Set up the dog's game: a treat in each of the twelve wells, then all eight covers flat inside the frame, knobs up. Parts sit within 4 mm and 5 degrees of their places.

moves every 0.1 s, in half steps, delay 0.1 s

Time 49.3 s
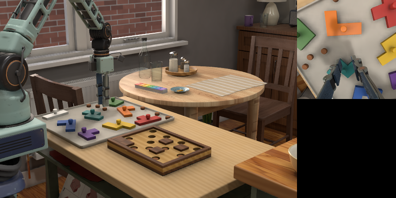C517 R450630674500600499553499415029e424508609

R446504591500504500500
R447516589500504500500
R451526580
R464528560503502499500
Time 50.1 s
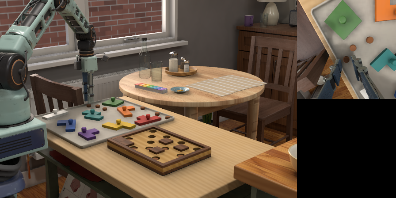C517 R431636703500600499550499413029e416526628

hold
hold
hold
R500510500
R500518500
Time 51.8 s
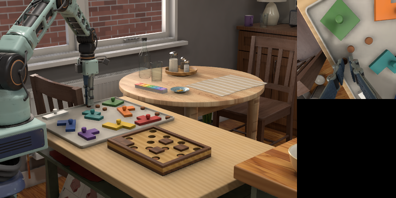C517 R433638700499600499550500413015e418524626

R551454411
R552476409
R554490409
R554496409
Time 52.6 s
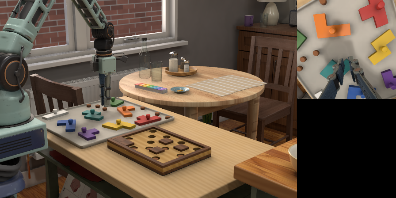C517 R456628662500600500550500413015e426503601

R553500408
R553500408
R551500411
R552500409
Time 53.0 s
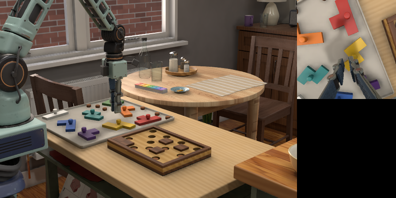C517 R467628642500600500550500413015e429498591

R553498411
R553500411
R552500409
R552500409
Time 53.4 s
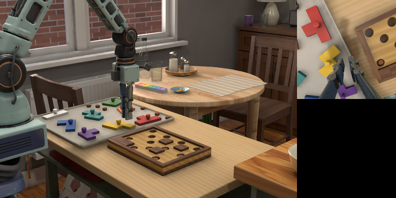C517 R479628622500600500550500413015e433496581

R553500408
R553502411
R552504412
R549508417
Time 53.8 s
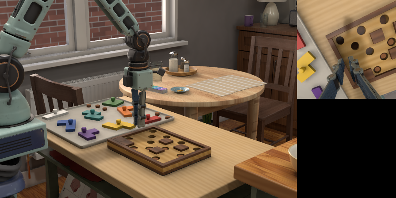C517 R490628603500600500550500413015e437495573

R535512437
R524514461
R511510481
hold
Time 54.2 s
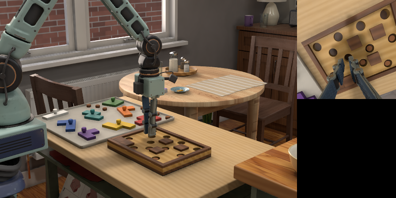C517 R499631589500600500550500413015e442497568

hold
hold
R491492513500494500500
R480484530499486502500
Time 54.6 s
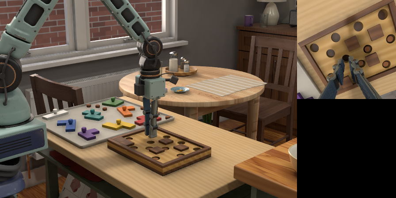C517 R499631588500600500550500413015e442497568

R465486556499478502500
R456492576500470500500
R449498589500466500500
R448500591500464500514
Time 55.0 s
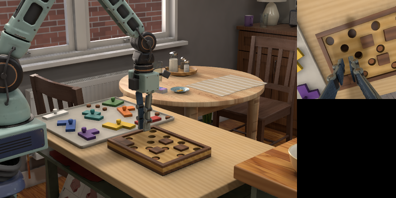C517 R492628599500600499563500422015e438495571

R448500591500464500500
R448500591502466501500
R447500592502466501500
R448500591502464501500
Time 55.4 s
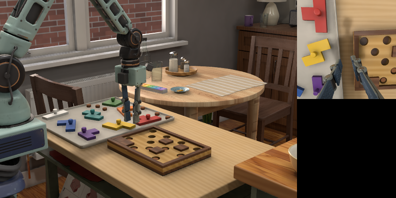C517 R480628619500600499581500442029e435496578

R448500591500464500500
R446502591500466500500
R448500591502466501500
R448500591502464501500
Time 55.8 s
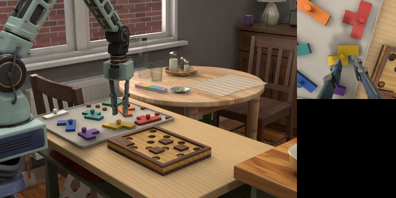C517 R469628639500600499594499465029e433498586

R448500591502464501500e505522539
R447500592502466501500
R450500592502466501500
R448500591500464500500
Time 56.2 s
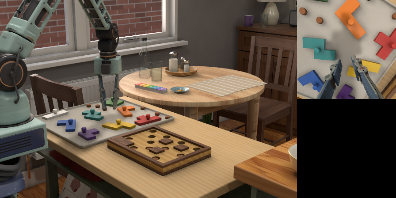C517 R457628659499600499600501492029e433503596

R447500592500464500500
R448502591503466499500
R448504591503466499500
R446506591502464501500
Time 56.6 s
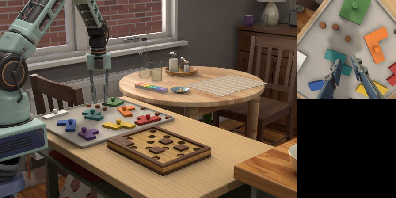C517 R446628679500600499598501518029e432511607

R448520591502464501500
R453532584503468499500
R463534562503476499500
R478526540503484499500
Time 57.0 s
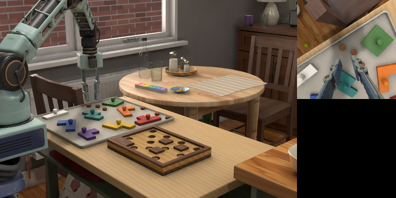C517 R435632698499600499590501543029e429523620

R490514518
hold
hold
R502498501500500500500
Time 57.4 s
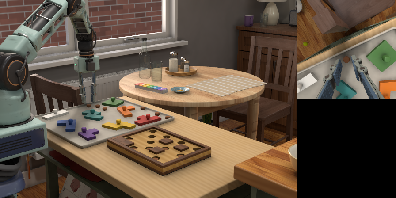C517 R432636703499600499587501550029e428528624

hold
R500500500
hold
hold
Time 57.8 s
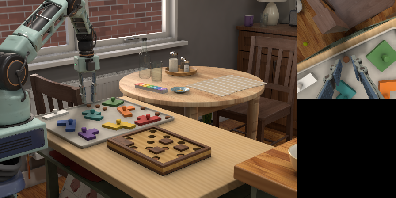C517 R432636703499600499587501550029e428528624

R498508499
R497518501
R497520501
R500516500
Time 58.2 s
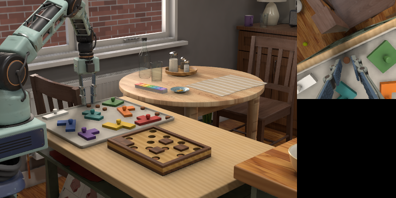C517 R431638703499600499587501550029e428529625

R500512500
hold
R500502500
R501500498500500500486
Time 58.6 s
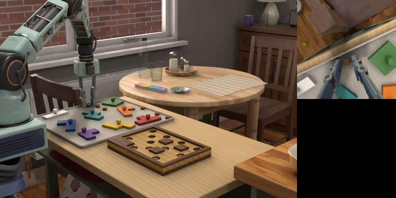C517 R431640703499600499587501550029e428530625

hold
R500500500
hold
R500498500
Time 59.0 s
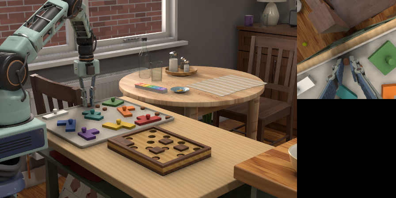C517 R431640703499600499587501550018e428530625

R500488500
R503472495500502500496
R513454477500508500500
R525444456500516500500
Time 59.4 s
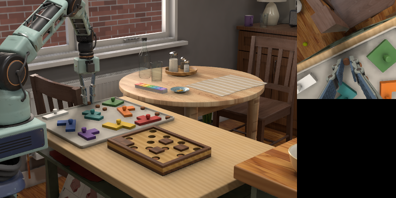C517 R432636702500600499587501549018e428528624

R538456436500522500500
R548476419499528502500
R553492411499530502500
R552496409497530501500
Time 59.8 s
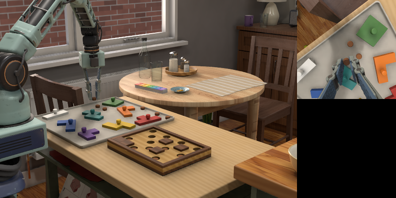C517 R441628687499600500595500532018e430516613

R551498411497532501500
R552500412498532499500
R553500411500530500500
R552500409499530502500
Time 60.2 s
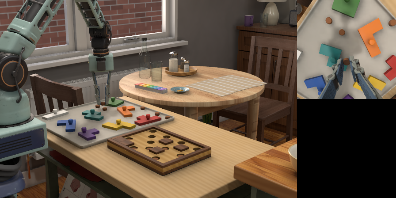C517 R452628668500600500600500509018e432506601

R551500411497530501500
R551500411498530499500
R551500411498532499500
R552500412498532499500
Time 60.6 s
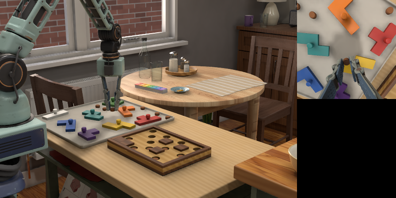C517 R463628648500600500599500486018e434500591

R552500412497530501500
R551498411499530502500
R552500409500530500500e511490455
R552500412498530499500
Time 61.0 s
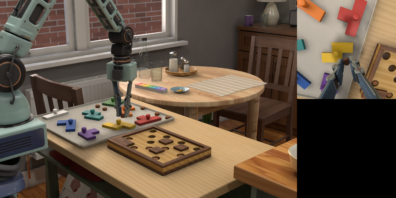C517 R475628629499600500593501463018e435497582

R551500411498532499500
R552500412498532499500
R552500409498530499500
R552500412498530499500
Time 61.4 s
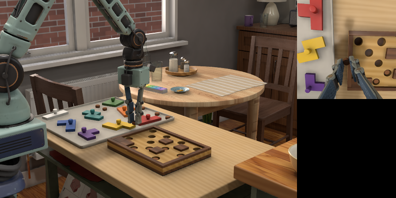C517 R486628609500600500582500442018e437495573

R551504414500530500500
R547510420500528500500
R534514439498520499500
R523514462498514499500
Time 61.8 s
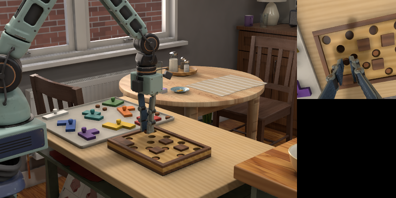C517 R497630591500600500567500426018e441496567

R511508483
R503502495
hold
hold
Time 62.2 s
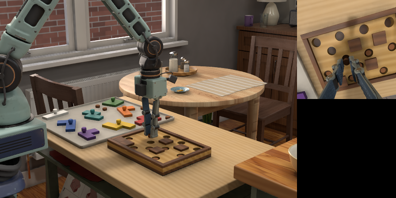C517 R499631588500600499564500423018e443497566

R500512500
R498522499
R497524501
R499520502
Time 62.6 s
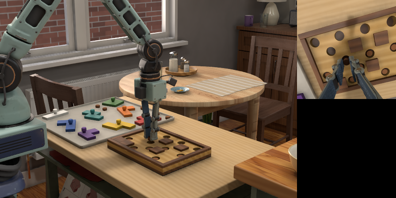C517 R499634588500600499564500423018e444498566

R500512500
R500504500500500500510
R500500500500500500507
hold
